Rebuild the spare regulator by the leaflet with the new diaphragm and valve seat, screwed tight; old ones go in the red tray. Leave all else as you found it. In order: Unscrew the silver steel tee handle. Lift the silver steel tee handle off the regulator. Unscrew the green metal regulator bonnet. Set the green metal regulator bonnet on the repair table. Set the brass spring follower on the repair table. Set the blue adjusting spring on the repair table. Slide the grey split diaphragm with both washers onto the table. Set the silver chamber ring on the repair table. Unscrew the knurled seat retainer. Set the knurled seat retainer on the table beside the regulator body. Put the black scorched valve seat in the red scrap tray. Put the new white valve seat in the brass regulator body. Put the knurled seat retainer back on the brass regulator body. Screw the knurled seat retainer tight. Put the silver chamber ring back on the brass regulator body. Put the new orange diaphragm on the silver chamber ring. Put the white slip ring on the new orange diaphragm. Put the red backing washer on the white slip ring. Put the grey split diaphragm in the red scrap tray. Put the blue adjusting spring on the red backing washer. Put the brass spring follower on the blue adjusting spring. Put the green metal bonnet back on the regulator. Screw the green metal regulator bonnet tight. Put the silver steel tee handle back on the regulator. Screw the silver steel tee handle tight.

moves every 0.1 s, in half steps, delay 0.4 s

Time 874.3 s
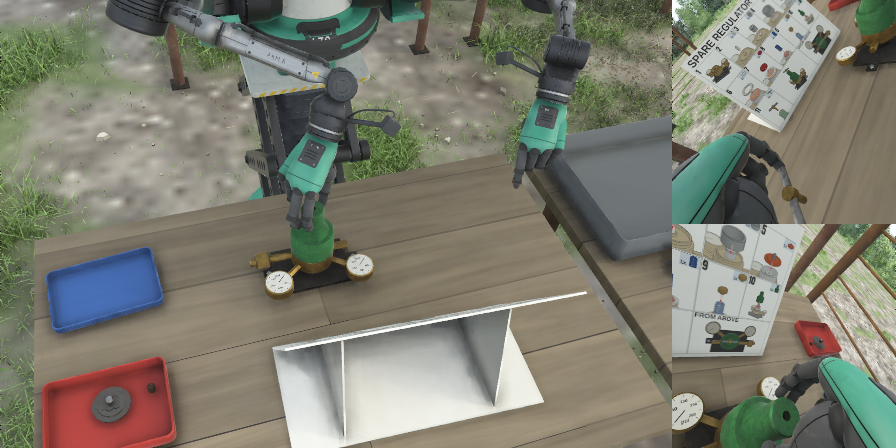C550 R499706429500600500471500404046t515516624i524577625m507578625r490541559l478540554e424636474 L597710464500600500531500595043t515492625i515415625m506455563r490457556l478458551e621676568

R498500498500410498500l501500501
R498500498500414498500r500500502l501500501
R500500498500416498500e488556488
R500500498502412498500r500499501l500499501e503574476 Le500498500
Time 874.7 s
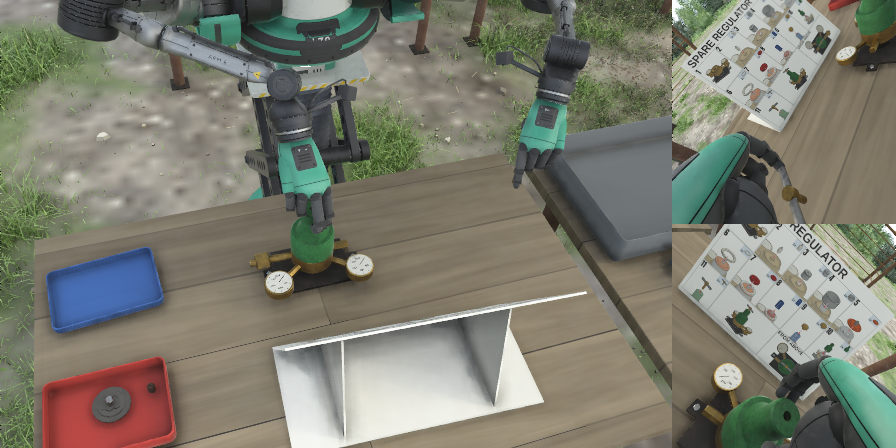C550 R499706429499600500551501414046t515516624i523577625m506577625r490541563l478540558e406645478 L597710464500600500531500595043t515492625i515415625m506455563r490457556l478458551e621676568

R498500498502404498500e523580467
R498500498504396499500
R498502498504388501500
R502498498502384500500l501500500
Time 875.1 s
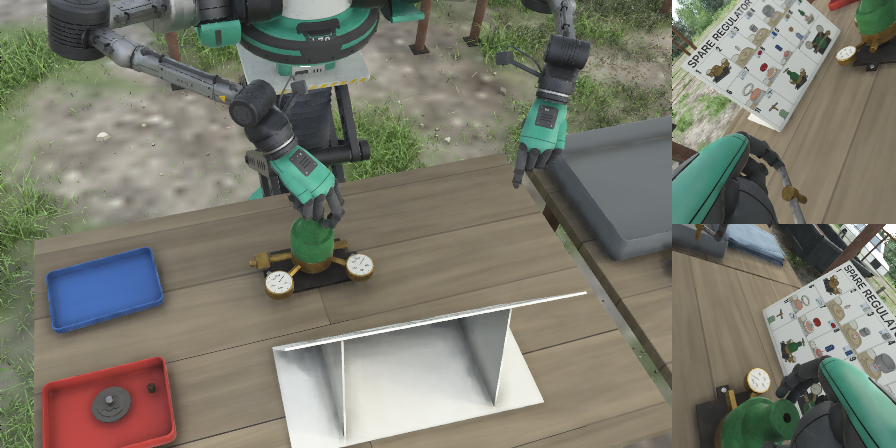C550 R500706429499600499593500463046t515516624i523577625m506577625r490541566l479540559e403657476 L597710464500600500531500595043t515492625i515415625m506455563r490457556l478458551e621676568

R502500502502382500500e613506462
R502500502504398501500e604490477
R502498502504444501500
hold
